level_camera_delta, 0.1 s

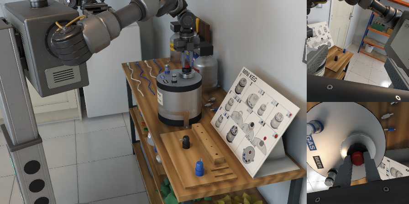R 124 567 1503, 0 100 -1, 95 1 32, 23. L -252 346 1615, 47 11 -87, -87 -7 -48, 110. Camera 833, -2 45 89, 100 5 0

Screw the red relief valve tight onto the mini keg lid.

R500499500500537500495 L500500500
